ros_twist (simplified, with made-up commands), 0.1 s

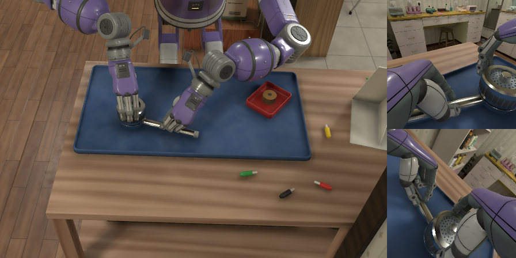R 549 -232 71, -1 -1 -100, 99 14 -1, 71, tips 16 7 125, 21 93 126, 3 93 126, -12 89 121. L 589 -143 35, -19 -52 -83, -94 35 -1, 2, tips 16 -35 124, 17 -59 125, 6 -44 69, -10 -41 62. Base. Camera 1457 -175 998, -66 9 -75, 10 99 3

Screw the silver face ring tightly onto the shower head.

right_twist: {linear: {x: -0.007, y: 0.000, z: -0.001}, angular: {x: -0.02, y: 0.02, z: -1.97}}
right_gripper: {position: 0.056}
right_thumb: {thumb_x: 0.000, thumb_y: 0.000, thumb_z: 0.000}
right_index: {index_x: 0.000, index_y: 0.000, index_z: 0.000}
right_middle: {middle_x: 0.000, middle_y: 0.000, middle_z: 0.000}
right_ring: {ring_x: 0.000, ring_y: 0.000, ring_z: 0.000}
left_twist: {linear: {x: 0.000, y: 0.000, z: 0.000}, angular: {x: 0.00, y: 0.00, z: 0.00}}
left_gripper: {position: 0.000}
left_thumb: {thumb_x: 0.000, thumb_y: 0.000, thumb_z: 0.000}
left_index: {index_x: 0.000, index_y: 0.000, index_z: 0.000}
left_middle: {middle_x: 0.000, middle_y: 0.000, middle_z: 0.000}
left_ring: {ring_x: 0.000, ring_y: 0.000, ring_z: 0.000}
cmd_vel: {linear: {x: 0.000, y: 0.000}, angular: {z: 0.00}}
